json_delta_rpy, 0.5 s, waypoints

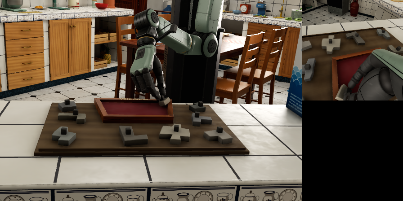R 418 -276 974, 17 43 -89, 73 -66 -18, 4, tips 20 39 149, 22 71 150, 8 53 89, -13 48 80. Base. Camera 1538 -542 1325, -93 20 -31, 19 98 6

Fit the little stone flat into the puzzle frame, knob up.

{"arm": {"position": {"x": 1.7, "y": 2.0, "z": -4.8}, "rotation": {"roll": 0.1, "pitch": -0.1, "yaw": -0.1}, "grip": 0.00, "thumb": {"thumb_x": 0.5, "thumb_y": 9.8, "thumb_z": -2.6}, "index": {"index_x": 0.8, "index_y": -10.3, "index_z": -2.5}, "middle": {"middle_x": 0.0, "middle_y": -1.0, "middle_z": -4.0}, "ring": {"ring_x": 0.0, "ring_y": 0.0, "ring_z": -4.0}}, "base": {"forward": 0.3, "left": 0.0, "turn_left": 0.0}}
